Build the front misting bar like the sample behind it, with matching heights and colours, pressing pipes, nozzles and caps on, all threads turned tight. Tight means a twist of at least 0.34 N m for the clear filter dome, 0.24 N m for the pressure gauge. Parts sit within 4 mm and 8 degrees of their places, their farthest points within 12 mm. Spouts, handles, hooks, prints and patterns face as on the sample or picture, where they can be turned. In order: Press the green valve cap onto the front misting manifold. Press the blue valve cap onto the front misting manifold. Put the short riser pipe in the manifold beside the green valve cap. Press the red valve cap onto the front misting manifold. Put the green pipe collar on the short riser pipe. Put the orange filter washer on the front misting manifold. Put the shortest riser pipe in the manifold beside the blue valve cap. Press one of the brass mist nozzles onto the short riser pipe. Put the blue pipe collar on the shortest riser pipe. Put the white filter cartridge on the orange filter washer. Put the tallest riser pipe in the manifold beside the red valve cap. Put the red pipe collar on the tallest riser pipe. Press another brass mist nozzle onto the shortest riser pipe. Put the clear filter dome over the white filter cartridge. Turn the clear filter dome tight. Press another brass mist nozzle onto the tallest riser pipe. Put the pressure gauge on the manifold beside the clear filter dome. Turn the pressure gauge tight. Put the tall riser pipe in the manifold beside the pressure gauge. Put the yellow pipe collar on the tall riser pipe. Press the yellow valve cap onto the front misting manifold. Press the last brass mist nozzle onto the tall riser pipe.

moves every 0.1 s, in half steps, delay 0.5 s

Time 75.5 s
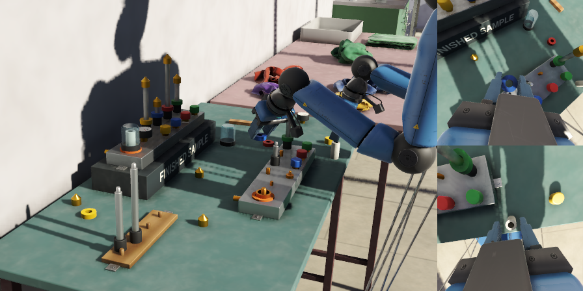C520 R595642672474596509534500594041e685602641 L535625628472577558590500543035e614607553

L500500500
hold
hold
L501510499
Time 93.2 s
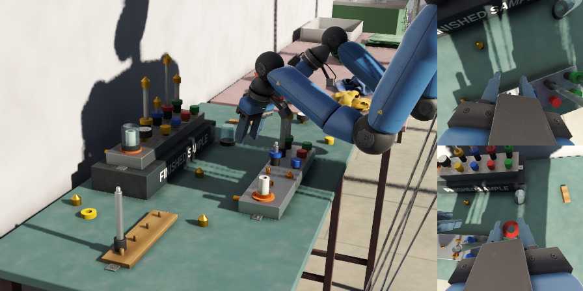C520 R549607676434574510515499599034e653607652 L522632631479595524575499566042e595602569

R505510459500498500500 L455524497500494503500
R505508480 L479510500
hold
hold
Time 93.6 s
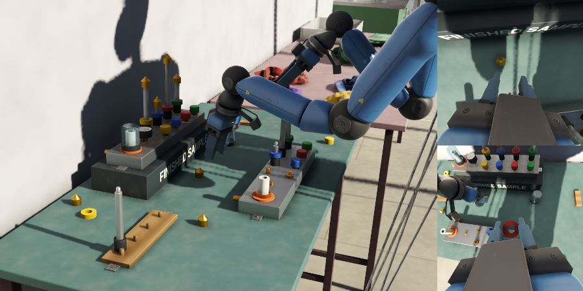C520 R549597658435576504505500600034e646607652 L500643629478596516557499582042e581596575

hold
hold
hold
R500508500 L500500500
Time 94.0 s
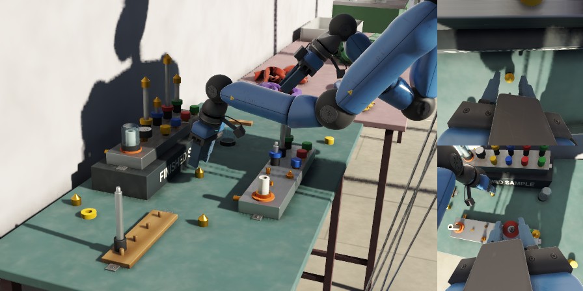C520 R550599650436577503504500600034e648607651 L491648628477596515554500584042e573591578

R500518500
R500520500
R500520500
R500518500
R500514500
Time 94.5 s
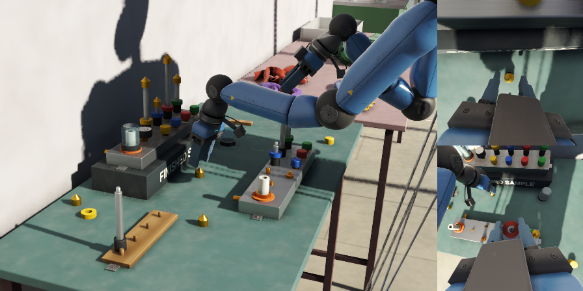C520 R550599650436577503504500600034e648607651 L491648628476596515554500584042e573591578

R500508500
hold
hold
hold
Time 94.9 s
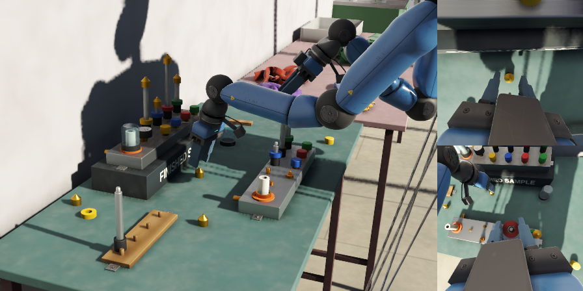C520 R550603650436577503504500600034e651607651 L491648629476596515554500584042e573591578

R500518500 L500510500
R500538500 L500520500
R500560500 L501528501
R501576499 L501532501500498500500
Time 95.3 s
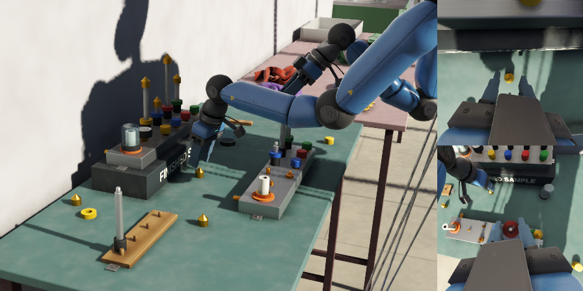C520 R550605650436577503504500600034e652607651 L491648628476596515554500584042e573591578

R500584500 L500530500
R500584500 L500520500500500500500
R500580500 L500510500
R500572500
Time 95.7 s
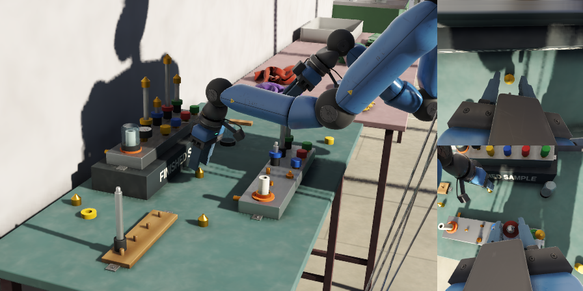C520 R550611650436577503504500600034e655607651 L491651629477596515554500584042e573590578

R500552500
R500530500
R500514500
hold
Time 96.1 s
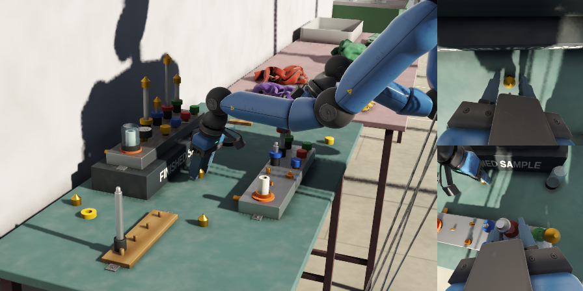C520 R550630650436577503504500600034e663607652 L492657629477596515553500585042e573590578

hold
R500498500500500500512 L500500500500500500460
L500500500500500500460
L500498500500500500460
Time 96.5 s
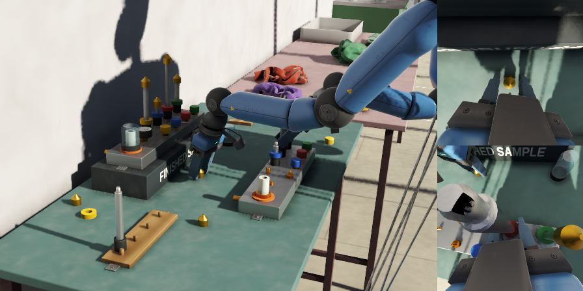C520 R550640650436577503504500600034e666606652 L491657629477596515553500585042e573590578

hold
L500500500500500500461
hold
R503498500 L501498499
R504492498 L506492500500502500500
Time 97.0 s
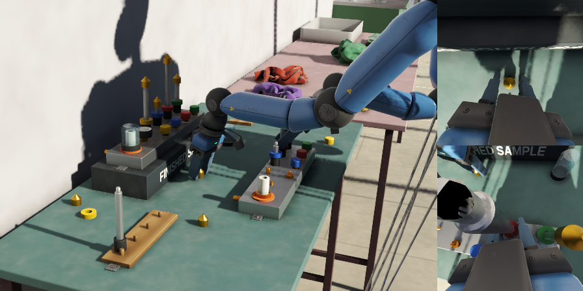C520 R550640650436577503504500600041e667606652 L491657629477596515553500585042e573590578

R511482499500498500500 L516482501500504500500
R540478498500494497500 L537466504500512500500
R568480502500488492500 L563450505501522501500
R583482518501480487500 L580440507501526501500
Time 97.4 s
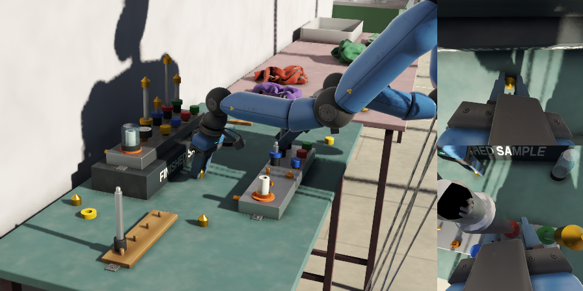C520 R550640650436577503504500600046e667606652 L492657629477596515553500585023e573590578

R581484535501474484500 L585438507500526500500
R561490552502472483500 L585440510499524499500
R534494563503470481500 L587442511497522497500
R509496570506468481500 L588446510497520497500
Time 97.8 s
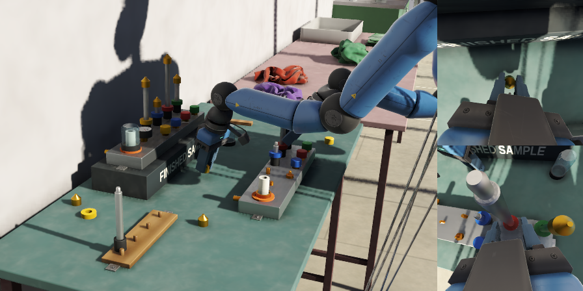C520 R556636650437578500501500600046e670606652 L497651629478596517559500581023e576593576

R493498574507468480517 L590452511499518499500
R474500576507468480500 L594464512501516499500
R460500577508468483500 L593478514501514499500
R444500574509468484500 L573496512
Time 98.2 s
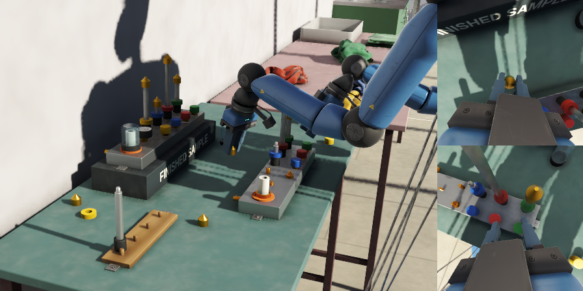C520 R571633659448585490481500598046e678604647 L516637631480596521573500568023e588599572

R430500566511468485500 L547508507499504499500
R418502558511468485500 L523508504
R411504549513470485500
R407504540515470486500
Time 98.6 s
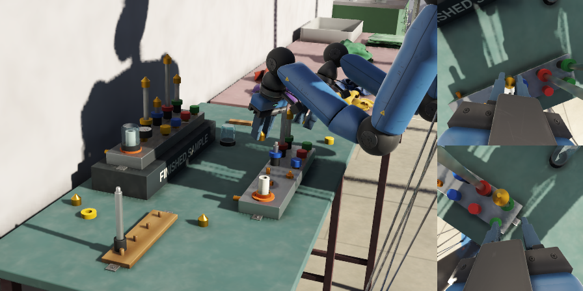C520 R568633675464591483457500590046e659607649 L536628633484596523581500558024e598603569

R407506529514470488500
R409508520515470489500
R407510513518470489500
R407512508517470491500
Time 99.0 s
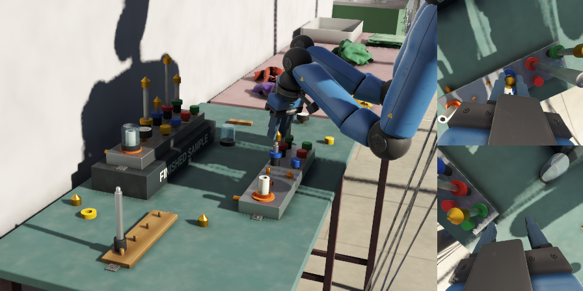C520 R552634689479596482436500577063e635604662 L545629634485596522583500556024e603604566

R411516503515472492500
R432520501514478494500
R456518498510478498500
R479510497506448503500
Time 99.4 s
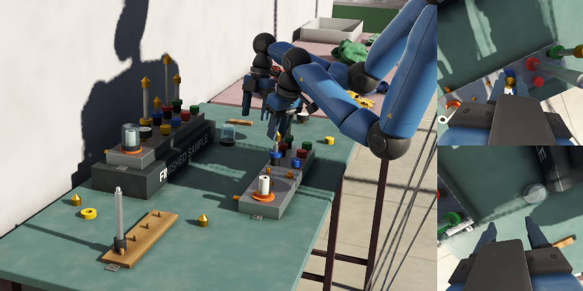C520 R532635695492599489420501560063e611594671 L545629634485596523583500556024e603604566

R496502499503412503500
R503502500500396500500
R500502500500394500500
R499500501499394501500
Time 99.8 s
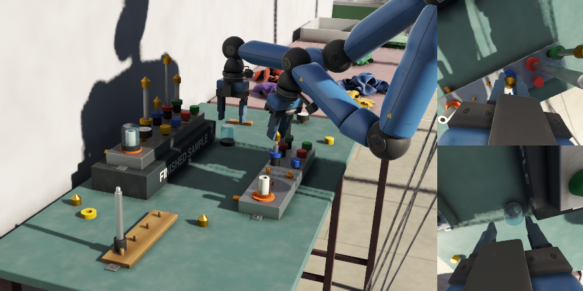C520 R514640696501600499409501540063e590576672 L545629634485596523583500556024e603604566

R500500500500400500500
R501500499500438500500
R501498499500478500500
hold
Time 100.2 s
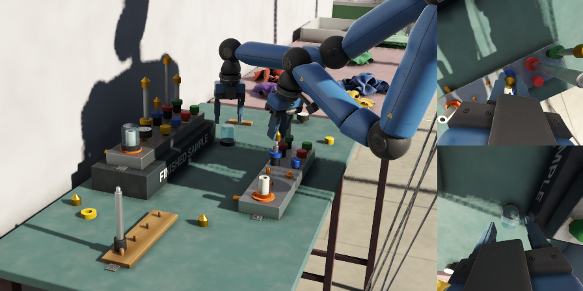C520 R514640696501600500402501479063e589576672 L545629634485596523583500556024e603604566

hold
R500500500 L500506500
L500512500
L500514500
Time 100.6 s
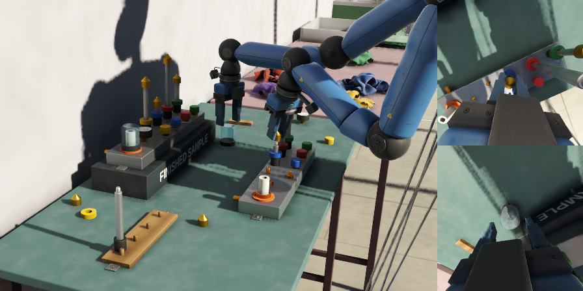C520 R513640696500600500430500428063e589576672 L545629634485596523583500556024e603604566

L501514499
L501516499
L501522499500500500500
L500526500
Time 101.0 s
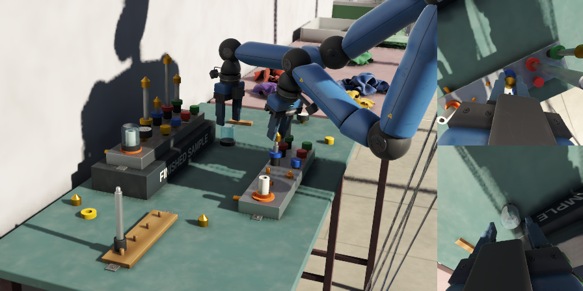C520 R514640696500600500430500428063e589576672 L545630634485596523583500556024e603604566

L500530500
L500536500
R496504502 L500534500
R497516503
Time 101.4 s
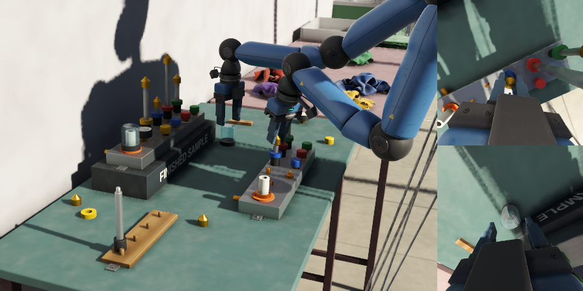C520 R514640696500600500430500428063e589576672 L545632634484596523583500556024e604605565

R497528503
R496542502 L500522500
R494548503 L501512499
R496540502 L501502499
